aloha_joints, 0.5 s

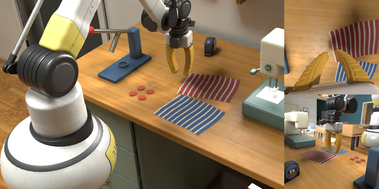R joints -46 49 149 0 90 -14, 418 404 54, 0 0 -100, 86 -50 0, 26. Torso joints 128. Camera 269 -1069 995, 0 82 -57, 99 -7 -10
[-0.804, 0.860, 2.601, 0.003, 1.575, -0.238, 0.23, 0.128]

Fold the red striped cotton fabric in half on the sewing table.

[-0.805, 0.894, 2.625, -0.003, 1.576, -0.242, 0.23, 0.128]
